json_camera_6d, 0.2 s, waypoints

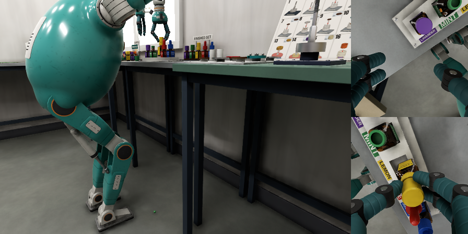R -85 -448 1213, 3 95 30, 96 -11 26, 13, tips 0 -15 144, 12 12 145, -12 18 146. L -217 -533 1315, 2 96 27, -7 27 -96, 60, tips 0 40 146, 12 -37 147, -12 -38 147. Base. Camera 883, -2 -96 -28
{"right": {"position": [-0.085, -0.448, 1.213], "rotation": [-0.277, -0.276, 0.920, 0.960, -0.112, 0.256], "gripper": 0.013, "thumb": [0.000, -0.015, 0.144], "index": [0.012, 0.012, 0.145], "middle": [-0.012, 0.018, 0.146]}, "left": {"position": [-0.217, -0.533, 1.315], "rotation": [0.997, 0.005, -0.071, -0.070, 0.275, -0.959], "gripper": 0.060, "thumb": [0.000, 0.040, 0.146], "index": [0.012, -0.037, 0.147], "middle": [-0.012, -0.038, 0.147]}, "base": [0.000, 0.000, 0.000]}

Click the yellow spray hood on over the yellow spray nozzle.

{"right": {"position": [-0.097, -0.447, 1.210], "rotation": [-0.287, -0.298, 0.911, 0.956, -0.147, 0.253], "gripper": 0.000, "thumb": [0.000, -0.003, 0.139], "index": [0.012, 0.003, 0.141], "middle": [-0.012, 0.005, 0.141]}, "left": {"position": [-0.217, -0.532, 1.315], "rotation": [0.997, 0.005, -0.072, -0.070, 0.275, -0.959], "gripper": 0.060, "thumb": [0.000, 0.039, 0.146], "index": [0.012, -0.038, 0.147], "middle": [-0.012, -0.038, 0.147]}, "base": [0.000, 0.000, 0.000]}
